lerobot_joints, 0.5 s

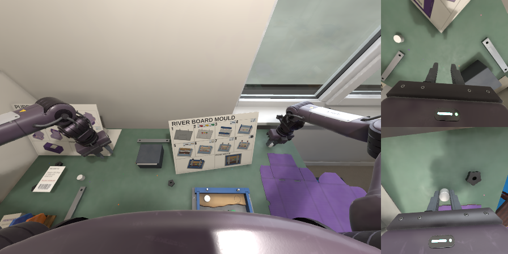R joints 86 52 -125 60 -54 16 -76, 515 -481 27, 0 0 -100, -1 -100 0, 25. L joints 110 78 -126 108 -73 -1 -23, 401 402 134, 0 0 -100, 64 -77 0, 32. Torso joints 747. Base. Head 0 52. Camera 131 0 690, 61 0 -79, 0 -100 0
{"right_j1.pos": 86.2, "right_j2.pos": 52.4, "right_j3.pos": -125.2, "right_j4.pos": 60.0, "right_j5.pos": -54.4, "right_j6.pos": 15.8, "right_j7.pos": -75.8, "right_grip.pos": 23, "left_j1.pos": 109.8, "left_j2.pos": 78.2, "left_j3.pos": -125.8, "left_j4.pos": 107.6, "left_j5.pos": -72.8, "left_j6.pos": -1.2, "left_j7.pos": -22.6, "left_grip.pos": 29, "t1.pos": 746.5, "forward.pos": 0.0, "left.pos": 0.0, "turn_left.pos": 0.0, "pan.pos": 0.0, "tilt.pos": 52.1}

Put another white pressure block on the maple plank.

{"right_j1.pos": 96.2, "right_j2.pos": 65.4, "right_j3.pos": -124.4, "right_j4.pos": 77.7, "right_j5.pos": -62.0, "right_j6.pos": 8.4, "right_j7.pos": -75.7, "right_grip.pos": 17, "left_j1.pos": 109.8, "left_j2.pos": 78.0, "left_j3.pos": -125.8, "left_j4.pos": 107.3, "left_j5.pos": -72.8, "left_j6.pos": -1.1, "left_j7.pos": -22.6, "left_grip.pos": 29, "t1.pos": 746.5, "forward.pos": 0.0, "left.pos": 0.0, "turn_left.pos": 0.0, "pan.pos": 0.0, "tilt.pos": 52.1}
